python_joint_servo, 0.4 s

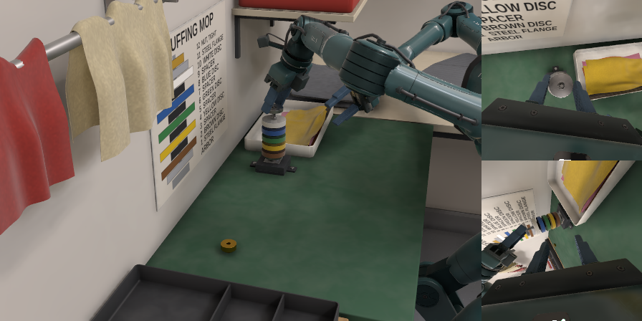R joints 105 69 -115 133 -135 21 -45, 448 -122 113, 59 66 -46, -31 -35 -89, 50. L joints 114 15 -105 81 96 -67 -134, 574 5 169, 41 -15 -90, -34 -94 0, 45. Torso joints 275. Base. Camera 229 1330 700, 28 -85 -44, -95 -30 -1
right.servo_j([1.825, 1.207, -2.016, 2.323, -2.351, 0.365, -0.778])
right.gripper.move(0.050)
left.servo_j([1.984, 0.265, -1.828, 1.407, 1.671, -1.174, -2.342])
left.gripper.move(0.045)
torso.move(0.275)
base.move(0.000, 0.000, 0.000)

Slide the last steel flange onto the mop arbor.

right.servo_j([1.816, 1.207, -2.013, 2.322, -2.361, 0.364, -0.773])
left.servo_j([1.970, 0.265, -1.856, 1.427, 1.655, -1.139, -2.320])
left.gripper.move(0.041)
torso.move(0.277)
